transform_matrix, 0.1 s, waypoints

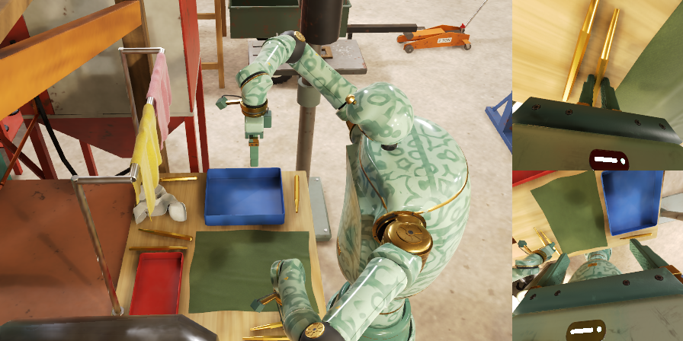R 401 -92 370, 0 0 -100, 0 -100 0, 110. L 319 219 12, -1 0 -100, 19 -98 0, 14. Base. Camera 403 972 1235, -1 -75 -66, -100 1 0
right matrix: 1.000 0.000 -0.002 0.401 0.000 -1.000 0.001 -0.092 -0.002 -0.001 -1.000 0.370; gripper: 0.110
left matrix: 0.981 0.194 -0.009 0.319 0.194 -0.981 -0.002 0.219 -0.009 0.000 -1.000 0.012; gripper: 0.014
base: 0.000 0.000 0.000

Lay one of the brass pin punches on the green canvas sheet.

right matrix: 1.000 0.000 -0.001 0.402 0.000 -1.000 0.001 -0.092 -0.001 -0.001 -1.000 0.370
left matrix: 0.994 0.106 -0.007 0.323 0.106 -0.994 -0.003 0.213 -0.008 0.002 -1.000 0.051; gripper: 0.008
